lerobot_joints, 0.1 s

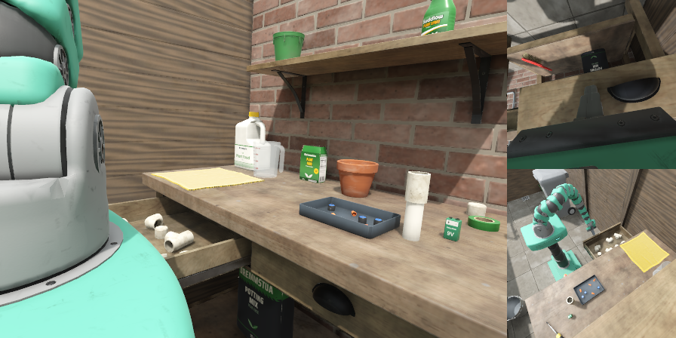R joints -71 23 -32 22 -25 15 152, 166 471 42, 76 -1 -65, 0 100 -1, 0. Torso joints 389. Camera 38 -310 398, 64 75 -16, 77 -64 4
{"j1.pos": -71.1, "j2.pos": 23.1, "j3.pos": -32.1, "j4.pos": 22.5, "j5.pos": -25.5, "j6.pos": 15.4, "j7.pos": 151.8, "grip.pos": 0, "t1.pos": 388.9}

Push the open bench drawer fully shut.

{"j1.pos": -71.2, "j2.pos": 23.1, "j3.pos": -31.5, "j4.pos": 22.7, "j5.pos": -27.0, "j6.pos": 15.2, "j7.pos": 152.4, "grip.pos": 0, "t1.pos": 388.7}
